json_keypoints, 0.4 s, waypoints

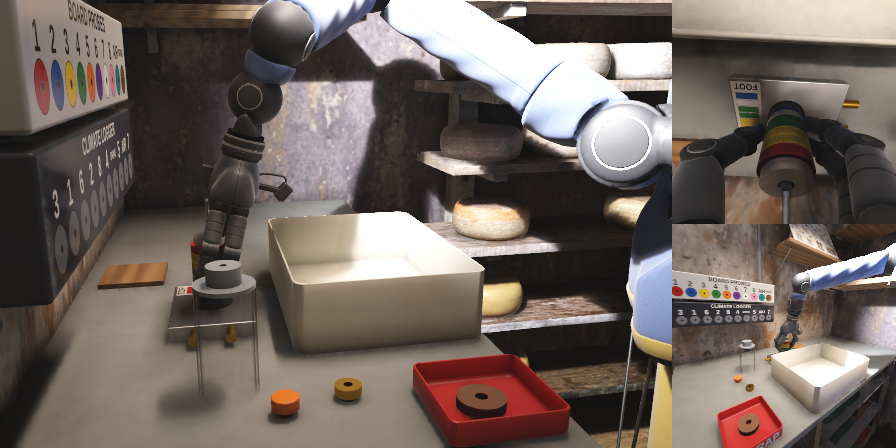R 522 -730 933, 18 -21 -96, 74 68 -1, 43, tips 0 -33 176, 15 33 178, -15 33 178. Base. Camera 1162 -108 1222, -82 -52 -24, -53 85 -1
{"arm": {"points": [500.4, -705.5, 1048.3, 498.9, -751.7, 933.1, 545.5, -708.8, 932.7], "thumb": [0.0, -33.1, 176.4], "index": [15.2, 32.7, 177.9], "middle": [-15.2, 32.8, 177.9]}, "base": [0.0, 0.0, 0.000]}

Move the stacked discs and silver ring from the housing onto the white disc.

{"arm": {"points": [500.1, -705.7, 1048.3, 497.6, -752.8, 933.0, 546.8, -707.7, 932.8], "thumb": [0.0, -35.6, 176.7], "index": [15.2, 35.0, 178.1], "middle": [-15.2, 35.1, 178.2]}}
